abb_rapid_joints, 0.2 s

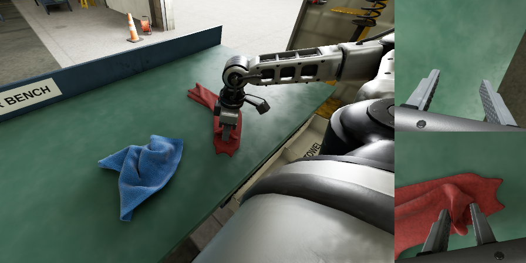R joints 76 90 -91 121 -98 77 -1, 318 -388 252, 0 0 -100, -55 83 0, 30. L joints 122 64 -107 116 -72 95 -38, 372 273 431, 0 0 -100, -100 -1 0, 59. Torso joints 363. Base. Head -43 46. Camera 99 -55 657, 51 -48 -72, -68 -73 0
T_ROB_R: MoveAbsJ [75.8,89.7,-91.5,121.1,-98.4,76.6,-1.1], vmax, fine, tool0;
T_ROB_R: g_MoveTo 29.6;
T_ROB_L: MoveAbsJ [122.1,64.3,-107.1,116.5,-72.5,95.1,-38.4], vmax, fine, tool0;
T_ROB_L: g_MoveTo 58.7;
Set_torso [363.3];
Set_base [0.0,0.0,0.0];
Set_head [-43.0,45.8];

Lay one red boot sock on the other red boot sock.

T_ROB_R: MoveAbsJ [75.8,90.3,-90.7,125.7,-98.9,77.9,2.9], vmax, fine, tool0;
T_ROB_R: g_MoveTo 43.4;
Set_base [-0.1,0.0,0.0];
